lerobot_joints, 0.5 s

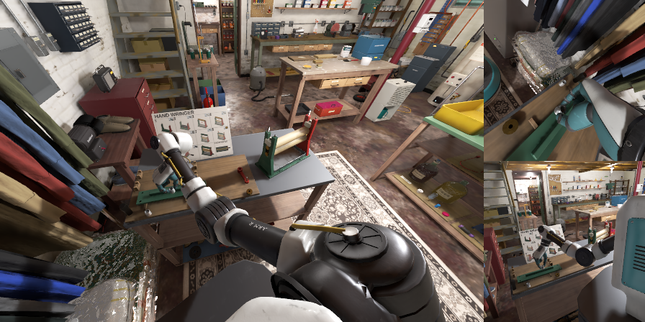R joints 47 -12 65 26 -104 -75, 566 -43 100, 2 -5 -100, -1 100 -5, 6, tips 15 32 124, 15 62 125, 6 45 63, -10 42 56, -22 42 51. Torso joints 346. Base. Head -35 43. Camera 74 -57 674, 57 -41 -71, -57 -82 1
{"j1.pos": 47.1, "j2.pos": -11.9, "j3.pos": 65.4, "j4.pos": 25.8, "j5.pos": -103.8, "j6.pos": -75.3, "grip.pos": 7, "thumb_x.pos": 15.2, "thumb_y.pos": 32.0, "thumb_z.pos": 124.0, "index_x.pos": 15.3, "index_y.pos": 62.2, "index_z.pos": 125.3, "middle_x.pos": 6.3, "middle_y.pos": 44.7, "middle_z.pos": 63.0, "ring_x.pos": -10.1, "ring_y.pos": 42.0, "ring_z.pos": 56.2, "little_x.pos": -21.9, "little_y.pos": 41.6, "little_z.pos": 50.7, "t1.pos": 345.6, "forward.pos": 0.0, "left.pos": 0.0, "turn_left.pos": 0.0, "pan.pos": -34.8, "tilt.pos": 43.5}

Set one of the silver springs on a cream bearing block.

{"j1.pos": 46.9, "j2.pos": -11.9, "j3.pos": 68.1, "j4.pos": 22.8, "j5.pos": -102.5, "j6.pos": -70.8, "grip.pos": 0, "thumb_x.pos": 16.1, "thumb_y.pos": 42.4, "thumb_z.pos": 120.7, "index_x.pos": 17.3, "index_y.pos": 51.8, "index_z.pos": 121.8, "middle_x.pos": 6.2, "middle_y.pos": 44.2, "middle_z.pos": 63.6, "ring_x.pos": -10.5, "ring_y.pos": 41.4, "ring_z.pos": 56.9, "little_x.pos": -21.5, "little_y.pos": 41.6, "little_z.pos": 50.6, "t1.pos": 345.6, "forward.pos": 0.1, "left.pos": 0.0, "turn_left.pos": 0.0, "pan.pos": -34.7, "tilt.pos": 43.5}
